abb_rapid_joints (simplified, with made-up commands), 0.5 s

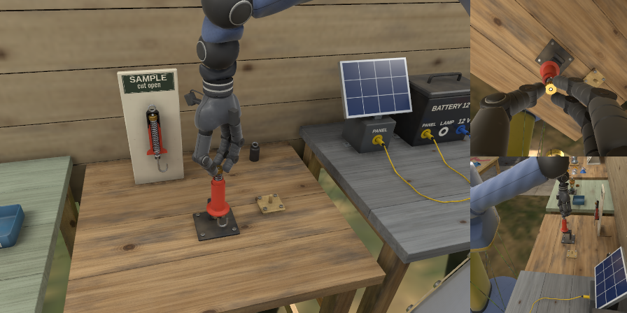R joints 117 16 -107 113 -71 20 -108, 643 59 224, 1 0 -100, 42 -91 0, 9, tips 0 -16 177, 15 16 177, -15 15 177. Torso joints 630. Base. Camera 60 318 678, 74 -38 -56, -44 -90 3
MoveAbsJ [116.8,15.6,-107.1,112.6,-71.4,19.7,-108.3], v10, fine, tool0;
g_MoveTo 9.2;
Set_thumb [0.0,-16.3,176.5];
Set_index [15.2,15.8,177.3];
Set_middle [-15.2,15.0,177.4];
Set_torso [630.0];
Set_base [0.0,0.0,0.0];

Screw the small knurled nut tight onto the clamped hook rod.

MoveAbsJ [113.4,16.4,-103.1,111.8,-76.1,18.0,-52.8], v40, fine, tool0;
g_MoveTo 0.0;
Set_thumb [0.0,-9.1,174.3];
Set_index [15.2,10.3,175.2];
Set_middle [-15.2,10.9,175.9];
Set_base [0.0,-0.1,0.0];
